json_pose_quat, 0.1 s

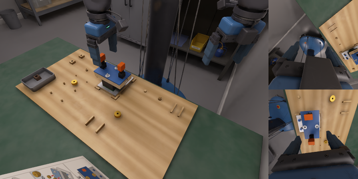R 371 -334 169, 1 0 -100, 83 -55 1, 88. L 468 41 202, 0 0 -100, 0 -100 0, 94. Base. Camera 823 -280 481, -66 8 -74, 10 99 2
{"right": {"position": [0.371, -0.334, 0.169], "rotation": [0.002, 0.881, 0.472, 0.002], "gripper": 0.088}, "left": {"position": [0.468, 0.041, 0.202], "rotation": [0.000, 1.000, 0.000, 0.000], "gripper": 0.094}, "base": [0.000, 0.000, 0.000]}

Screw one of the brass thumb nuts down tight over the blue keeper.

{"right": {"position": [0.366, -0.384, 0.169], "rotation": [0.002, 0.797, 0.604, 0.003]}, "left": {"position": [0.468, 0.040, 0.202]}}
